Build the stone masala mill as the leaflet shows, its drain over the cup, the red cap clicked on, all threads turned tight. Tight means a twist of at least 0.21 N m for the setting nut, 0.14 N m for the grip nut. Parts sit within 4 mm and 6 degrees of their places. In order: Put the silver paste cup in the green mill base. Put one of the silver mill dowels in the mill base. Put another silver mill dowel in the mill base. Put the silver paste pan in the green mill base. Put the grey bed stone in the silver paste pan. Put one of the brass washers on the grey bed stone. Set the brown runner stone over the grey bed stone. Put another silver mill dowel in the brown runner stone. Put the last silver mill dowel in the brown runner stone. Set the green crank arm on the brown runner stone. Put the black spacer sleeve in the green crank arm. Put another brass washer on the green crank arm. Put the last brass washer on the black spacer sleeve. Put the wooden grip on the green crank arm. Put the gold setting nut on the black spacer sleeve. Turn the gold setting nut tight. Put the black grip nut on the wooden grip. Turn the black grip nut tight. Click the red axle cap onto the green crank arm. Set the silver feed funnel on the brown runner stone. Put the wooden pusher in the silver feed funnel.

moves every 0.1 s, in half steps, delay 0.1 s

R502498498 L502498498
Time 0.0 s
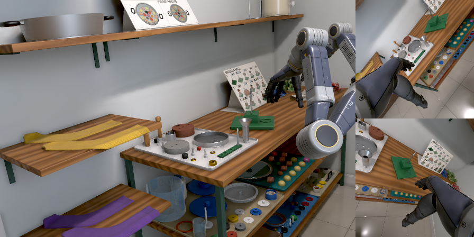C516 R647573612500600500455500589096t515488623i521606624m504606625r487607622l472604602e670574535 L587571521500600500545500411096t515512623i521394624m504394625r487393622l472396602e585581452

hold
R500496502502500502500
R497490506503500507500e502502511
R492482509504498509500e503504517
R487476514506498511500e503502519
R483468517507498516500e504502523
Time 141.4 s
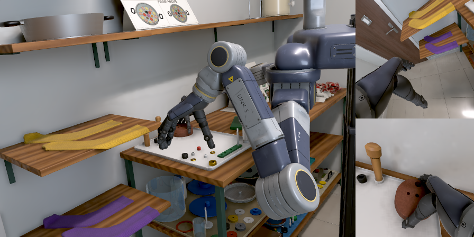C516 R494634668475596485442498581096t515487621i521620615m504620617r487616617l471612597e590562621 L499571442500600500593500463096t515512623i521394624m504394625r487393622l472396602e544581390

Rt500505501m500496501
Rt500506502i500495503
Rt500507502i500494503r501498501
Rt499508502m500496501
Rt500509502i499493503r501497501
Rt500510503m500495502
Rt500511503i499492504
Rt500512503
Rt500513503i499491504m501494502
Rt500514503
Rt499515503i499490504r500496501
Rt499516503
Rt499517504i499489505m500493502
Rt499518504r501497501
Rt500520504i499488505m500492502
hold
Rt500522503i499487505r501496502
Rt500523503i499486505m501491502
R500494498
R500472498t499523503r501494502
R500452498
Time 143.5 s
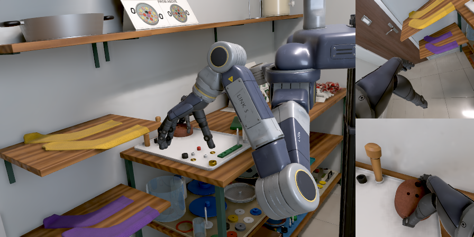C516 R494632667476596484442499581096t514489621i521618615m504618618r487614617l471612597e591562621 L499571442501600500593499463096t515512623i521394624m504394625r487393622l472396602e544581390

R502446502
R504454501
R504472499
Rt502525504
hold
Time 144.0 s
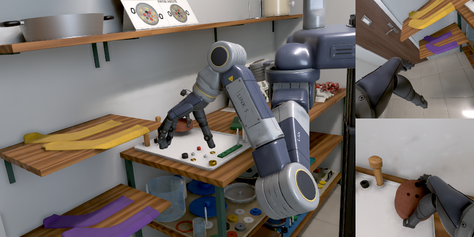C516 R495626668476596484442499582096t514489621i521618616m504618618r487614617l471612597e592558622 L499571442500600500593500463096t515512623i521394624m504394625r487393622l472396602e544581390

hold
R505476497
R509464498e509478504
R514454501502498502500e513472506
R520452500
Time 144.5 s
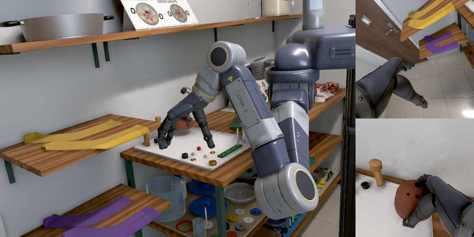C516 R496620668475596484441498581096t514489622i521618616m504618618r487614617l471612597e595555623 L499571442501600500593500463096t515512623i521394624m504394625r487393622l472396602e544581390

R526448501500496500500
R532446502500494500500
R540442503502494500500
R546442502500494500500
R552444503500492500500
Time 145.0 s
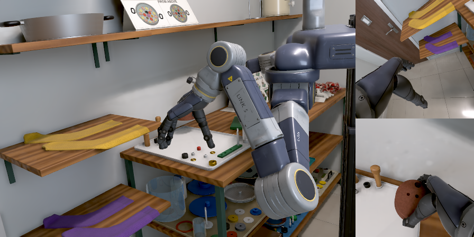C516 R506608670476596483437498578096t515489622i521618616m504618618r487614617l471612597e605549625 L499571442500600500593500463096t515512623i521394624m504394625r487393622l472396602e544581390

R554446504500492500500e549480501
R558450505500492500500e547480496
R558450505500492500500e545490496
R560454505500492500500e548492493
R560454505500492500500e542490493
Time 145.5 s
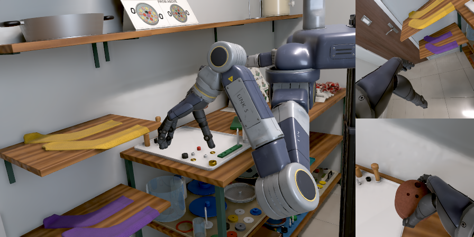C516 R520598671477596481432498573096t515489622i521618616m504618618r487614617l471612597e619546624 L499571442500600500593500463096t515512623i521394624m504394625r487393622l472396602e544581390

R562456505500492500500e545492490
R562456503500492502500e540494491
R564458506500492500500e539492489
R564460506502492500500e537492488
R564460506500494500500e537496486
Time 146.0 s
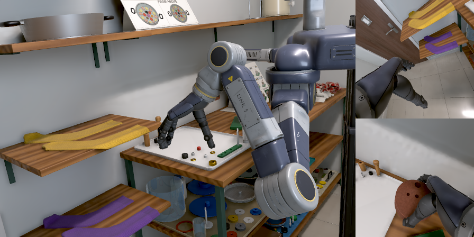C516 R539588674479596480426498568096t515489622i521618616m504618618r487614617l471612597e632544621 L499571442500600500593500463096t515512623i521394624m504394625r487393622l472396602e543581389

R564462504500494500500e535498486
R564464506500492500500i499489505e528496489
R566466506500492500500e526498489
R566466506500492502500e527496487
R568468504500492500500e527496485
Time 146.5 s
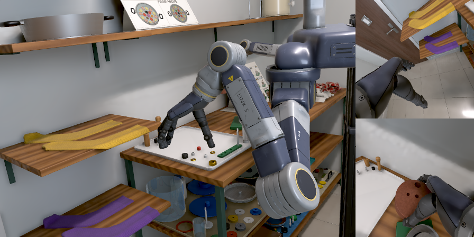C516 R555581676479595478422498563096t515489622i521619616m504618618r487614617l471612597e641544617 L499571442500600500593500463096t515512623i521394624m504394625r487393622l472396602e544582390

R566466504502492500500e523490488
R566470506500492500500e518490489
R568472504500492500500
R568472506500492500500
R568480504500492500500
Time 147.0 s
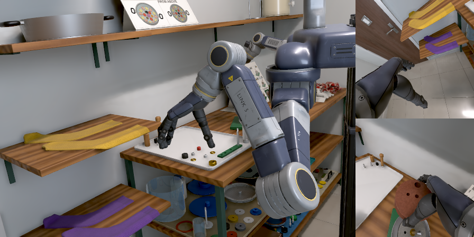C516 R575575679481595476417498556096t515489622i521619616m504618618r487614617l471612597e647543613 L499571442500600500593500463096t515512623i521394624m504394625r487393622l472396602e544581390

R564480504500490500500
R560484505500492500500
R552488503502494500500e504492499
R544498502500494500500e503494496
R536506501500496500500
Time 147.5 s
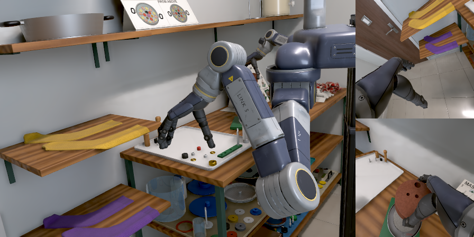C516 R589575680483595475414498551096t515489622i521619616m504618618r487614617l471612597e649543612 L499571442500600500593500463096t515512623i521394624m504394625r487393622l472396602e544581390

R525512498t500526504i499489504
R515514497
R507512497
R503510496
R501502496
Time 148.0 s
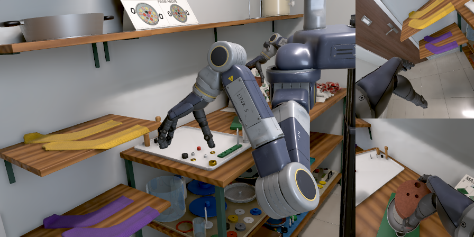C516 R592581681483595475413498550096t515489622i521619616m504618618r487614617l471612597e650547611 L499571442500600500593500463096t515512623i521394624m504394625r487393622l472396602e543581390

hold
hold
hold
R502496498500496500500
R502502498496496499500
R502504498
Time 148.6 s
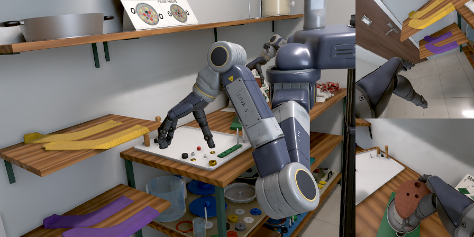C516 R593582681483595473413499548096t514489622i521619616m504618618r487614617l471612597e648548612 L499571442500600500593500463096t515512623i521394624m504394625r487393622l472396602e543581390

R503502496
R501498496
Rt500526504i499490504r502494502
hold
R503490496
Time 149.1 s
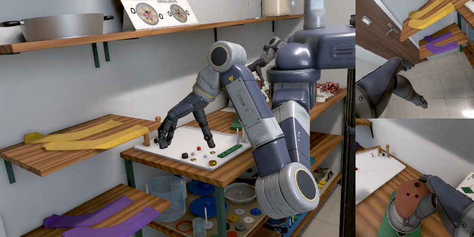C516 R593584681484595472413499549096t514489622i521619616m503618618r487614617l471612597e648548613 L499571442500600500593500463096t515512623i521394624m504394625r487393622l472396602e544581390

hold
hold
hold
R503490494
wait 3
R503506496
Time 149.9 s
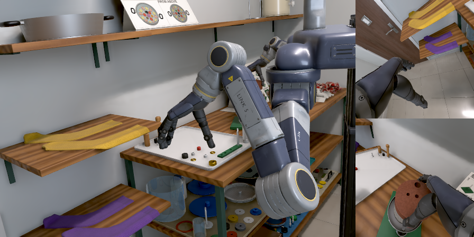C516 R593584681484595472413499548096t514489622i521619616m504618618r487614617l471612597e649548612 L499571442500600500593500463096t515512623i521394624m504394625r487393622l472396602e543581390

R503524496
R501534496e500516500
R501536496e500516500
R503536496e500522498
R503536496e498524500
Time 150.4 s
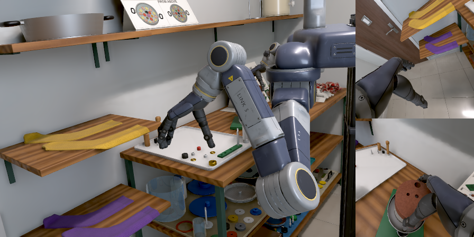C516 R593595681484595472413499548096t514489622i521619616m504618618r487614617l471612597e649554612 L499571442500600500593500463096t515512623i521394624m504394625r487393622l472396602e544582390

R503536496e498520500
R503536496i499491504e498516500
R503530496e498514500
R503524496e498514498
R501516496e496514501
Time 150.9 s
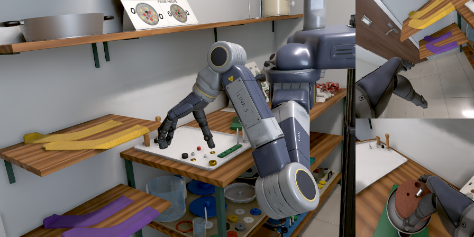C516 R593606681484595472413499548096t514490622i521619616m503618618r487615617l471612597e648560611 L499571442500600500593500463096t515512623i521394624m504394625r487393622l472396602e543581390

R501510496e495510503
Re500500500
R503496496
hold
hold
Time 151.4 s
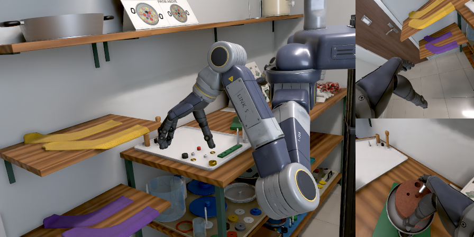C516 R593608681483595472413499549096t514490622i521619615m504619618r487615617l471612597e648561611 L499571442500600500593500463096t515512623i521394624m504394625r487393622l472396602e543581390

R502492498
hold
Rr502492503
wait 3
Rr502493502
hold
R501498496t500517504i499493503m501494502r501495502
R501500496t500505502i500498501m500498501r500499501
R501500496500498500500t500499500i500501499m500501499r500501499l500501499
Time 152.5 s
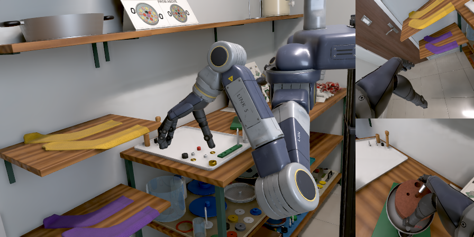C516 R593608681483595473413499549096t515489622i521620615m504619618r487615617l471612597e648561611 L499571442500600500593500463096t515512623i521394624m504394625r487393622l472396602e543581390

R498502498t499500500
R496500497500500500500t499501500
R498500500
R498500500
R496500499t500503501
